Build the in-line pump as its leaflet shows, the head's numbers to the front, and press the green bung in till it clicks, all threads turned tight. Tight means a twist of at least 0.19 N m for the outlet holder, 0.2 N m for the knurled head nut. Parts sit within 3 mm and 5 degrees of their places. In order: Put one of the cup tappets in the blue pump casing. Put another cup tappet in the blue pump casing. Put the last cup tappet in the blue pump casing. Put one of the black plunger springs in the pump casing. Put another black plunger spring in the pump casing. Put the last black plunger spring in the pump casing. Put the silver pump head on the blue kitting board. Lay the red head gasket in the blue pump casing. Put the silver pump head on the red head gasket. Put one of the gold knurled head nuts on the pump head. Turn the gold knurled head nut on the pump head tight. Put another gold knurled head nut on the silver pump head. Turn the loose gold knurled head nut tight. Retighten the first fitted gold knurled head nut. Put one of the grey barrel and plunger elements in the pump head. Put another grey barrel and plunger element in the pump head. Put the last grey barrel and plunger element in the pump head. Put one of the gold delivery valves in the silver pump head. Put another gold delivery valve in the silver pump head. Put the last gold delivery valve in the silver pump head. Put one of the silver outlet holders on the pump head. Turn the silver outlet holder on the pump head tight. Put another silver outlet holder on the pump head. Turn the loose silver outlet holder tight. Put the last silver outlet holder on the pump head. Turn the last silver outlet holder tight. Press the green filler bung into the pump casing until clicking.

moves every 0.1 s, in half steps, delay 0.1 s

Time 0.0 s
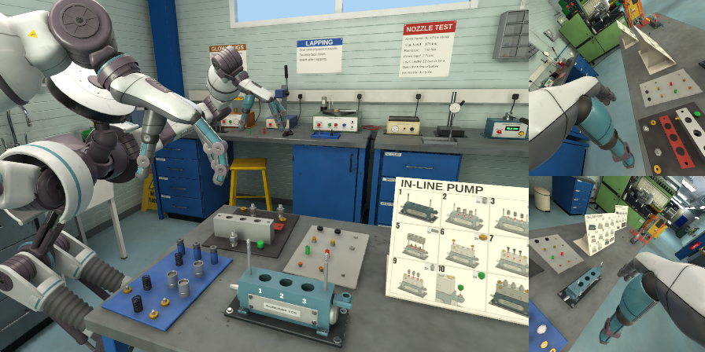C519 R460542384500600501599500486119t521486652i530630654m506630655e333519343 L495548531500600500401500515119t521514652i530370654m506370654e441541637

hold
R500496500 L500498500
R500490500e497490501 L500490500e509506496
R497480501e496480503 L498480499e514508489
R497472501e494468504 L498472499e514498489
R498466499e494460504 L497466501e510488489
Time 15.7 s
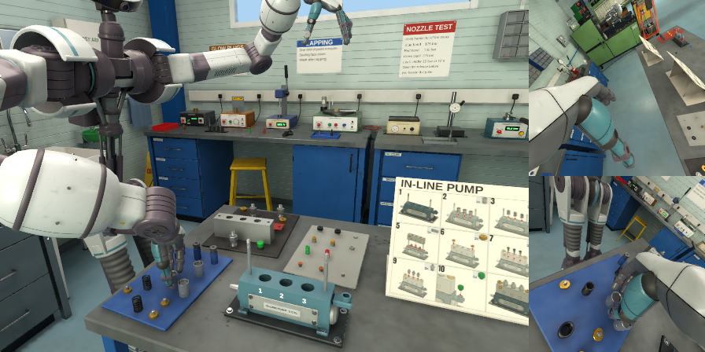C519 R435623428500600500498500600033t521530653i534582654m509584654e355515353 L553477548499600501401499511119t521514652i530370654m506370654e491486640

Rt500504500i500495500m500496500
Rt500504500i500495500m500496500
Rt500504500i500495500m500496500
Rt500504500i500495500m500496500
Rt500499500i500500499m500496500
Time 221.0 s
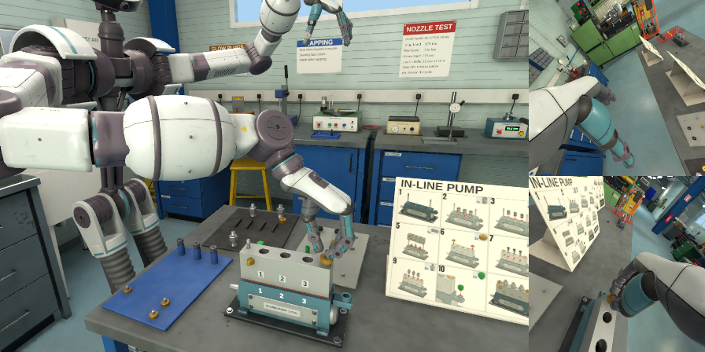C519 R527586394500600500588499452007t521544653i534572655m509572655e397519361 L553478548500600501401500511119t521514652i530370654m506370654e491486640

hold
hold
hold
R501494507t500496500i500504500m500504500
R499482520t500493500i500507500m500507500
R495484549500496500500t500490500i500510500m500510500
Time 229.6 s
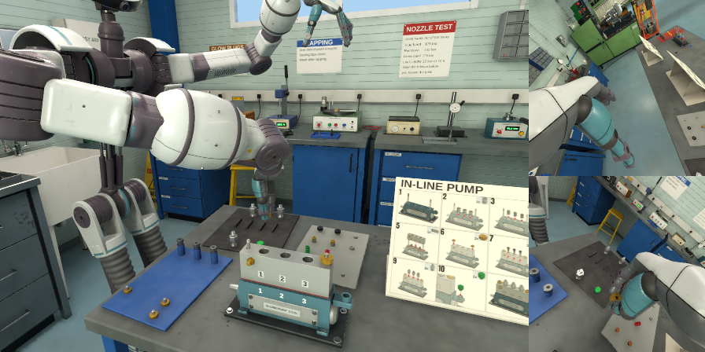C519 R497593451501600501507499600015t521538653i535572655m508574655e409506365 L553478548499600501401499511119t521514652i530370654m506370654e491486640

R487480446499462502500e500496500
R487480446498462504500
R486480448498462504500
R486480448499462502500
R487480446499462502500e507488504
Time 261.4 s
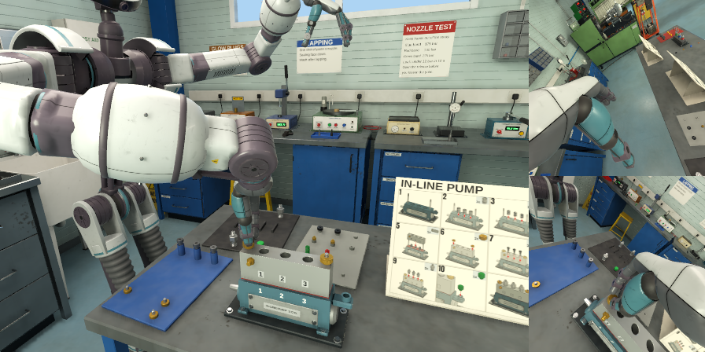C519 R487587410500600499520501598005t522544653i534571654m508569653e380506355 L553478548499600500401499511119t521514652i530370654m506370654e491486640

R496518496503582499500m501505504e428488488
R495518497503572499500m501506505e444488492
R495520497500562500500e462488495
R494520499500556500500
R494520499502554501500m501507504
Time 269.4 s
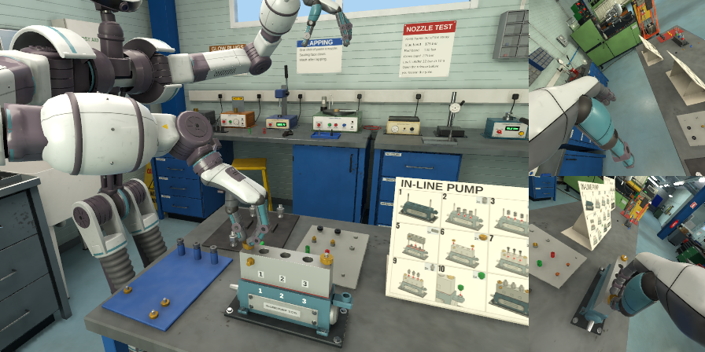C519 R487587410501600500587499452006t521545653i534571654m509572654e370513354 L553478548500600501401499511119t521514652i530370654m506370654e491487640

R498522504501604503500e616526532
R498522504503606504500e613534537
R500522504503606504500e613514539
R500522504502604505500e611478538
R501514503500576504500e582458528
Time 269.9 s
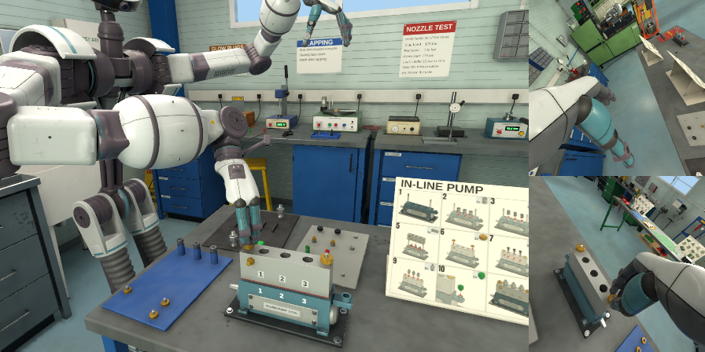C519 R487587410502600500510500400006t521545653i534571654m509571654e397518362 L553478548499600501401499511119t521514652i530370654m506370654e491487640

R501504503500536504500e540462514
R499502502501482503500m500507505
R498504499502432501500e455468478
R497506496500404500500
R497506496501396498500m501505502
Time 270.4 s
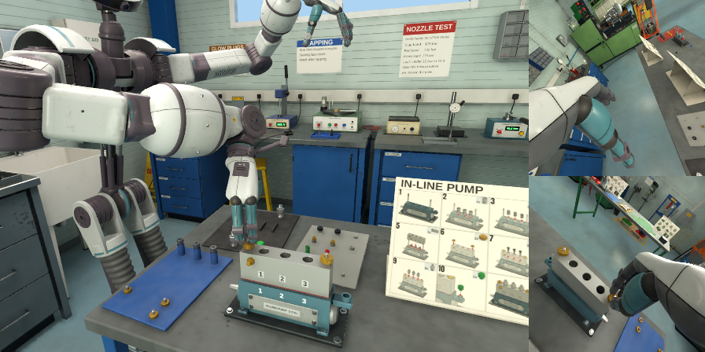C519 R487586410499600500508500400007t521545653i534571654m509573657e400506361 L553478548499600500401499511119t521514652i530370654m506370654e491486640

R497506496503396499500
R499508497503396499500m501505501
R501506498501396498500m500504501e387486475
R498506499503400499500
R498504499504408497500m500504501
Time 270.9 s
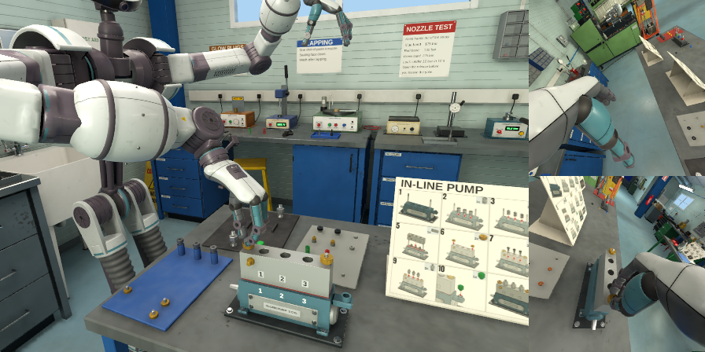C519 R486587410499600499581500441006t521545653i534571654m509572656e378503354 L553478548500600500401499511119t521514652i530370654m506370654e491486640

R499504497504420497500e437484493
R501506498503426499500
R503504499504432500500m501503500
R503504499504440500500m501503500
R501504498503446499500m501502501
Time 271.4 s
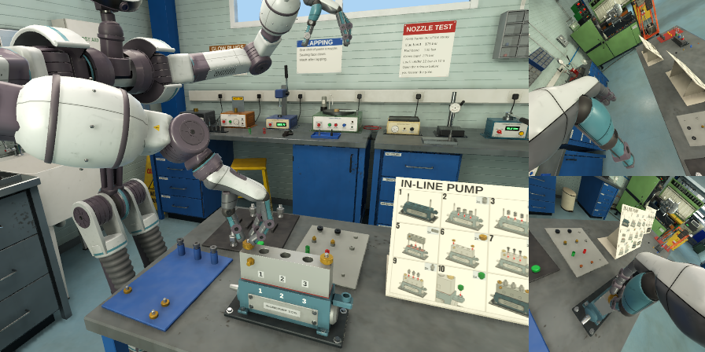C519 R486587410499600499599501516007t521545653i534571654m509574655e364498352 L553478548500600500401499511119t521514652i530370654m506370654e491486640

R499502497503448499500m500501501e506484501
R501502498503448499500m500501501
R503502499502448501500m500500501
R502504501501448503500m500499500e517526502
R500504500501446503500e519542503
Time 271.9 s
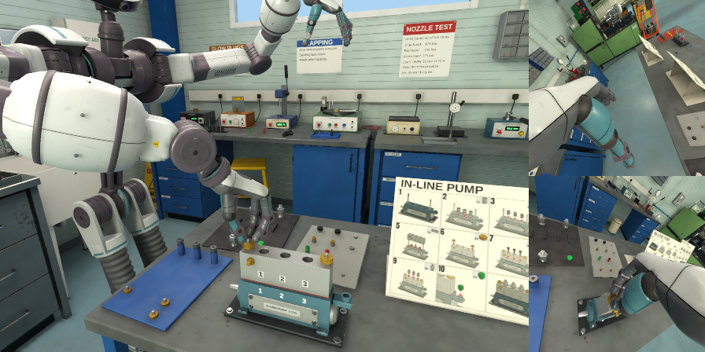C519 R487587409501600499582500557007t521545653i534571654m509573655e366496352 L553478548500600501401500511119t521514652i530370654m506370654e491486640

R500504500504440502500m500499500
R500502500504432502500
R502502501501426503500
R502502501499414502500e580514514
R502502501499402502500m500500499
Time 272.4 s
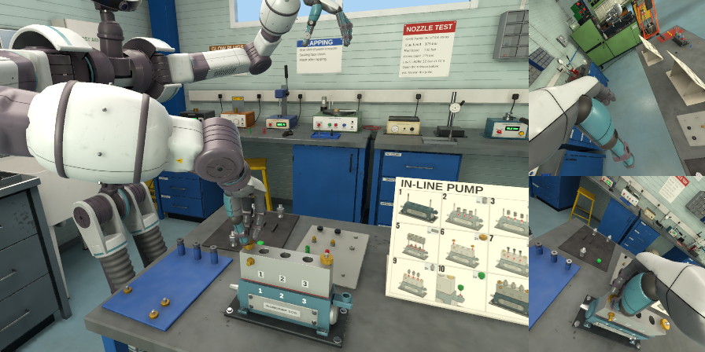C519 R487587409501600500529500596006t521545653i534571654m509571655e380505355 L553478548500600501401500511119t521514652i530370654m506370654e491486640

R502502501498398504500e605508528
R503500499498396504500
R504500502498396504500e605496537
R501504503497400505500e599482539
R502500501496430504500
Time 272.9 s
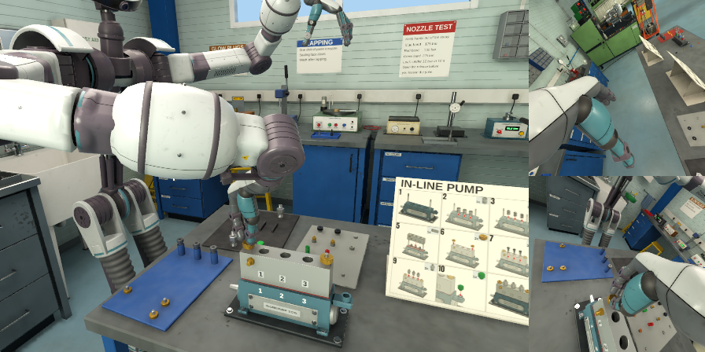C519 R487587410502600502439500579006t521545653i534571654m509571654e405505363 L553478548499600501401499511119t521514652i530370654m506370654e491487640

R502498501496470503500
hold
R497500496
hold
hold
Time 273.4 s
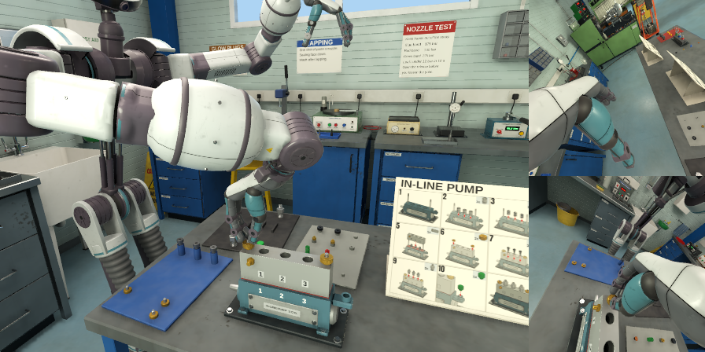C519 R487587409500600500423500564006t522545653i534571654m509571654e409505365 L553478548499600501401499511119t521514652i530370654m506370654e491486640

R502512501
R502520501500508500500
R500518500500544500500e471504486
R498516499500582500500t499499500m500501502e438504471
R497516496500600500500m500502503e414508466
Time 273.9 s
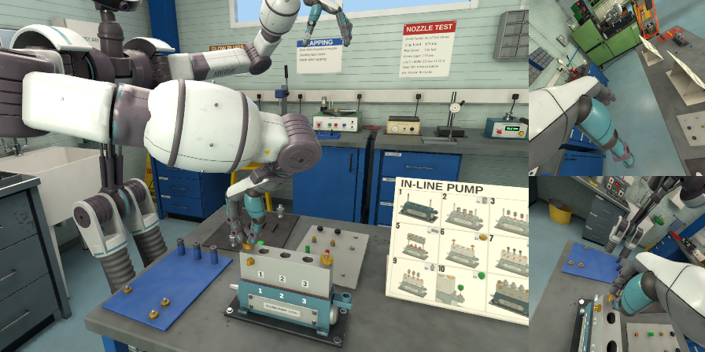C519 R487588410500600500433500574005t522545653i534571654m509570652e406505364 L553478548499600500401499511119t521514652i530370654m506370654e491486640

R498516495500604500500m500503503e403506467
R498518495501606498500e397500468
R497518496503604499500m500504504e397496473
R496518496503596499500m500505504e408492478
R496518496503586499500t500502501m500506505e422488485
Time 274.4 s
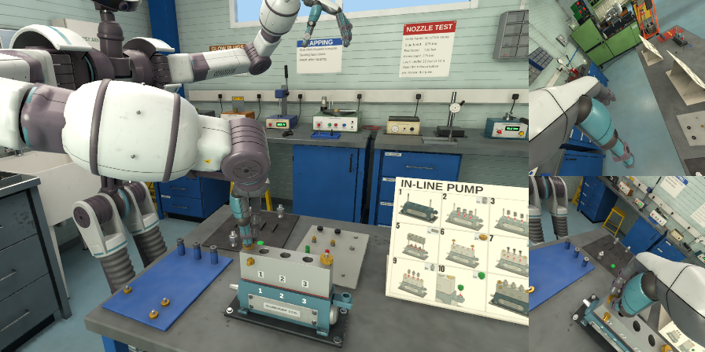C519 R487588410500600499529501596006t521544653i534571654m509568653e378502354 L553478548499600500401499511119t521514652i530370654m506370654e491486640

R495518497503576499500m500507505e437488491
R495518497500564500500t501502500e454486495
R495520497500558500500m501508505e470488496
R496520500502554501500e475490496
R494520499502554501500m501508505e477504497
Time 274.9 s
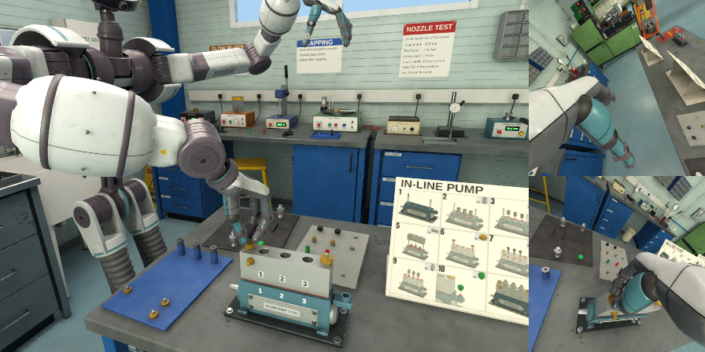C519 R487587410501600499580500560005t521545654i534571654m508569654e367498352 L553478548499600501401499511119t521514652i530370654m506370654e491487640

R494520499502554501500m501507504e478524500
R497514501500554500500t502499500m500500499e478540500
R497514501500554500500e484550501
R497516501500558500500m500496497e493546501
R498512499500564500500m500495497
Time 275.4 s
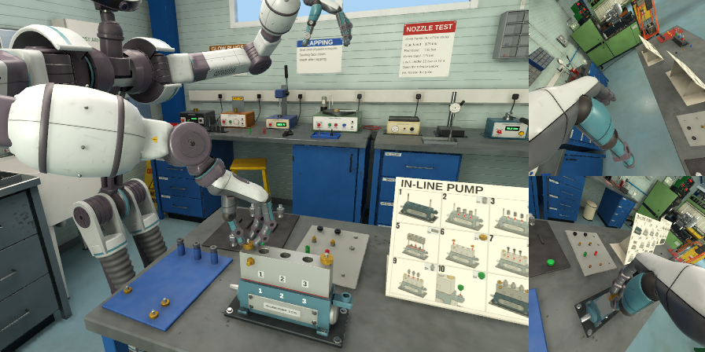C519 R487589410499600500598501520008t521546653i534571654m509577657e363504352 L553478548499600501401499511119t521514652i530370654m506370654e491486640

R500508500499568497500t502498501m500494497
R500508500499578497500m500493497
R497510501498590499500t501501500e564528510
R499508502497598501500t500502500m499492497e589528515
R498508504497602501500t500503499e607532523
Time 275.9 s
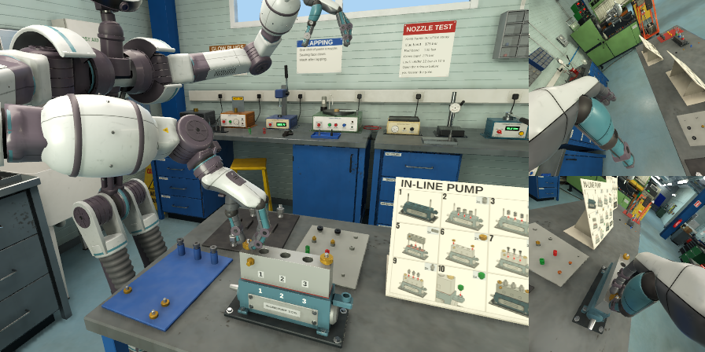C519 R487589410500600501588500453011t523542654i534572655m510575656e370512354 L553478548499600501401499511119t521514652i530370654m506370654e491486640

R498508504499604502500t499503499e617526530
R500508504498604504500t500504499m499493497e617526534
R500506504498604504500t499504499m499492497e612520541
R500508504498606504500t500505499i499498500e605500540
R499502502498582504500m500491497e579494531
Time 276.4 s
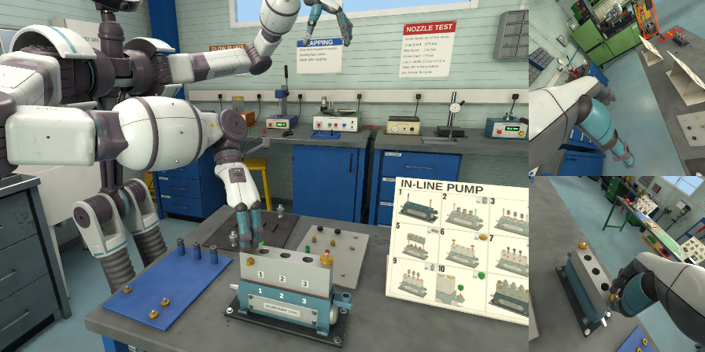C519 R487589410502600501503501400011t521542654i534573655m509574655e402517363 L553478548499600501401499511119t521514652i530370654m506370654e491486640

R499492502497540505500t501506499
R499490502498488504500t502507499i499496499m500491496
R499494502499434502500e459470479
R499498502500402500500t502504499i499497499m500492496
R501498503500392500500e406462464
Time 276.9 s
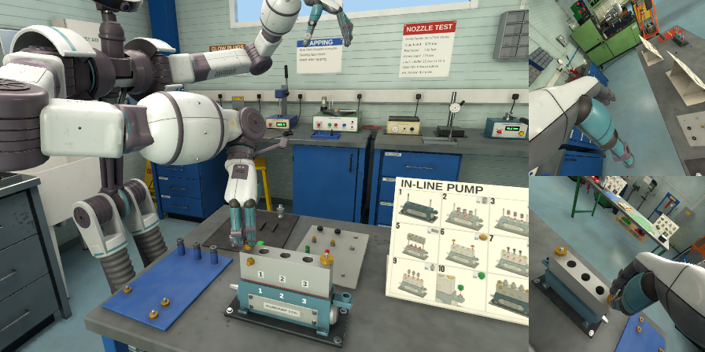C519 R486588410500600500507500400003t522547653i533570655m509571655e398512361 L553478548500600501401499511119t521514652i530370654m506370654e491486640

R503500504501392498500t501501499i500500499
R504500504503392499500e386472467
R500504500502394501500t499497501i501500500m500504502
R496502498503400499500t499496501i501501501m500506503e397478482
R496500496504410497500t499497501i500501501m500506503
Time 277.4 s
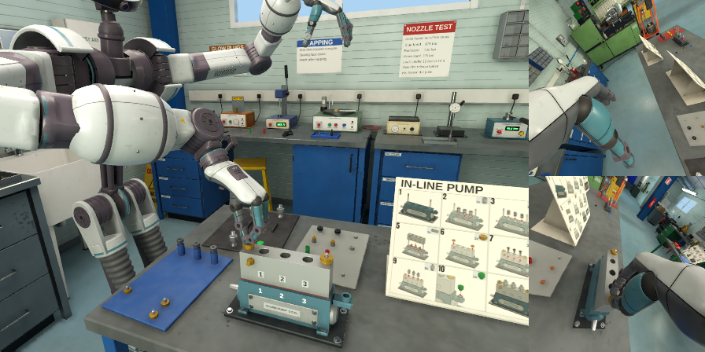C519 R487587411498600498583500444000t522548652i533570654m509565652e377506354 L554479548499600501401499511119t521514652i530370654m506370654e491487640

R497500496505422498500m500505501
R499504497504432500500m500502500
R502502496504436500500e479480498
R504502497504440500500
R501500498504446500500m500500501
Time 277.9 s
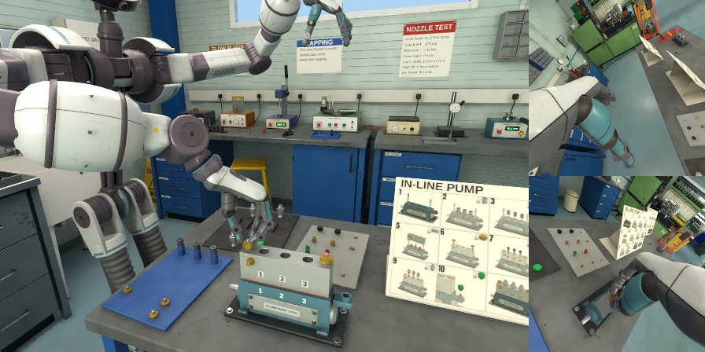C519 R486587410500600498599501513006t522545653i533571655m509571654e364501352 L553478548499600501401499511119t521514652i530370654m506370654e491486640

R498502499504448502500
R501502498502448501500
R501504498502464501500m500501500
R500508500504486502500
hold
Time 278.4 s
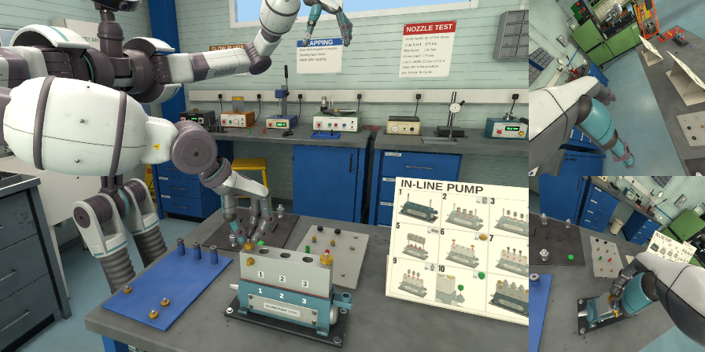C519 R487587410501600499583500556005t522545653i533571655m509570654e365500352 L553478548499600501401499511119t521514652i530370654m506370654e491486640

hold
Rm501503502
hold
Rm501503502
R497512501m500504502
R496520500
R492522498m500505503e503500499
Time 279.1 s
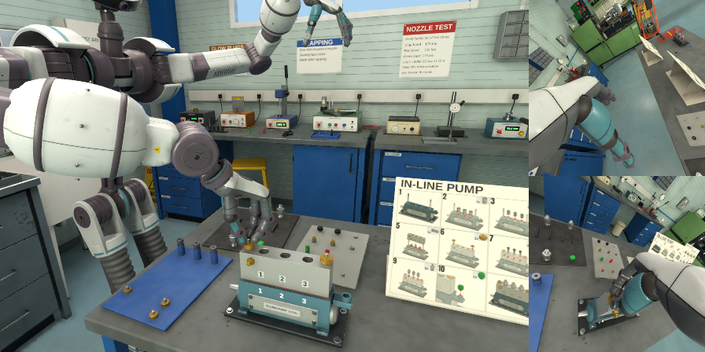C519 R487588410501600500582499557005t521545653i533571655m509569653e365500352 L553478548499600501401499511119t521514652i530370654m506370654e491486640

R493526496
R493528496m501505504
R493532496
R493532496500514504500i501501500m501506505
R490532497502530505500
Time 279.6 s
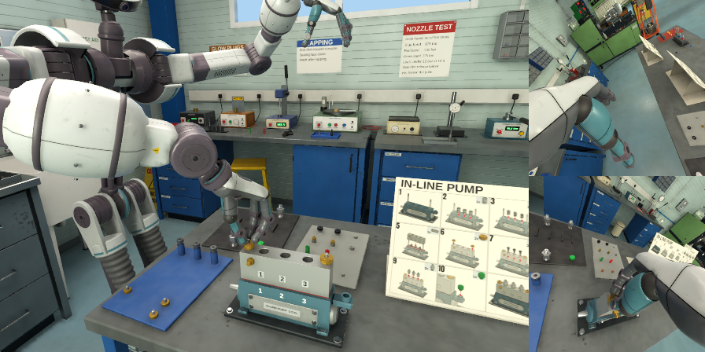C519 R487588410502600499583499556005t521545653i533571655m509569652e365499352 L553478548499600500401499511119t521514652i530370654m506370654e491487640

R490532497502536505500m501507506
R490532497503538504500
R490534497503540504500m501507506
R489534499502540505500t502500500i499499500
R489534499504540506500m500508506e506512501
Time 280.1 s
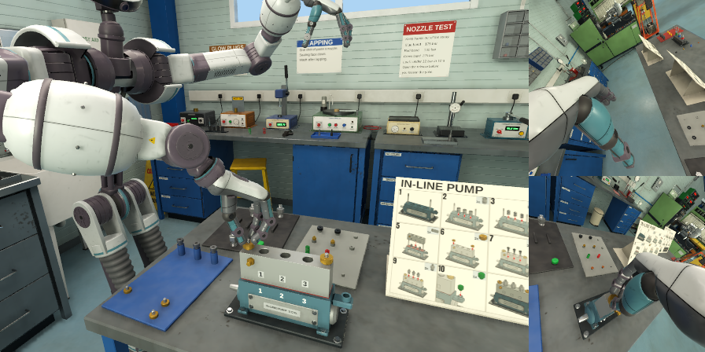C519 R487588410503600499595498530006t520545653i534572655m509570653e363500352 L553479548499600500401499511119t521514652i530370654m506370654e491487640

R491534500504540506500m500507506
R492534498502540505500t502500500
R490534497503540504500m501506507
R490534497504540504500
R490536497504540506500
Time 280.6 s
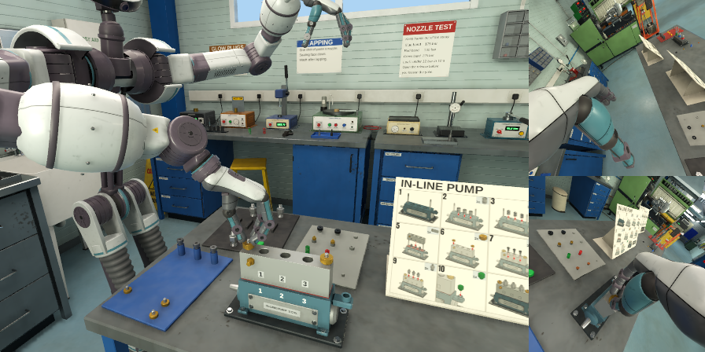C519 R487587411503600498600497496006t522545653i533571655m509572654e364503352 L553479549499600500401499511119t521514652i530370654m506370654e491487640

R491538496504540506500m500506505
R491538496505542507500t499500500e530514504
R490538497505542507500e532510503
R488538496504540506500m500504504
R488538496504540506500
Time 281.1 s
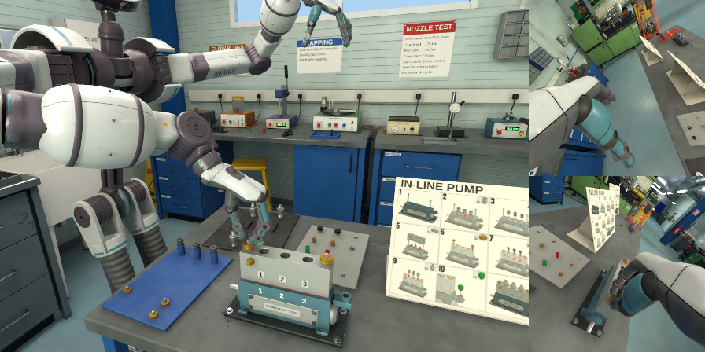C519 R487587411503600498591496459007t522545653i533571655m510574656e372505353 L553478549499600500401499511119t521514652i530370654m506370654e491487640

R489538495506540505500m499502503
R489540495505528507500
R487540495505514507500m499501502
Rm499500502
R485538495
